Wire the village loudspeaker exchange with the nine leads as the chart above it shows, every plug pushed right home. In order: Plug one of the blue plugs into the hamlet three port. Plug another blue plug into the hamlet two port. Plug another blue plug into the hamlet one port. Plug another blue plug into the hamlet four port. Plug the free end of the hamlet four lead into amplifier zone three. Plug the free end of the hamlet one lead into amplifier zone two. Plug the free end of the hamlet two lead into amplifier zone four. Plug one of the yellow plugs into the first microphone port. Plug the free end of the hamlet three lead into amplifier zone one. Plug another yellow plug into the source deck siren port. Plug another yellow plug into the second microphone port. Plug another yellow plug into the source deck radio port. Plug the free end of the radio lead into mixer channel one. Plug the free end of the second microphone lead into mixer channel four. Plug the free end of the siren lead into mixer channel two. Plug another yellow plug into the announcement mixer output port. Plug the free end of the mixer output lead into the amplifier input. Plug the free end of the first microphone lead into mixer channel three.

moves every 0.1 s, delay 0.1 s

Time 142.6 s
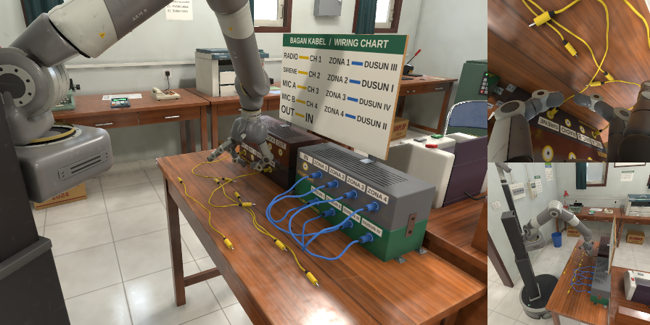C522 R504604495496599515405491531016t500479657i530625657m500518660r470624657e479466421

R490506473500471500500
R491510475500472500500
R492513478501474499500
R493514482501477499500
R495512486500482500500
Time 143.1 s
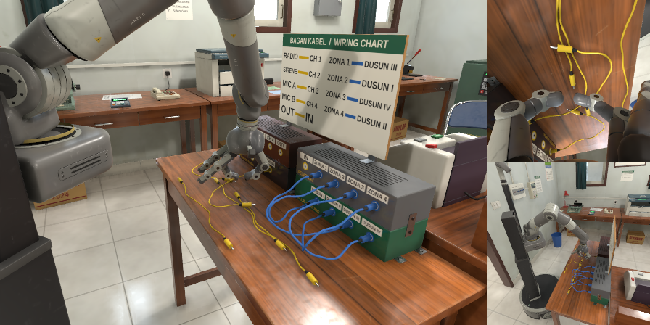C522 R499610482490599513402493479016t500479657i530625657m500518660r470624657e483470410

R497508491500488500500
R498505495500493500500
R499502497
R500500499500499500500e502503496
R500500500
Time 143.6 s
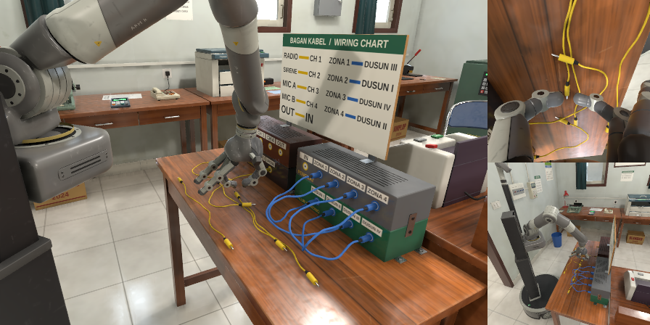C522 R498612479489599511406493466016t500479657i530625657m500518660r470624657e484472408

hold
hold
hold
hold
R500510500499500500500
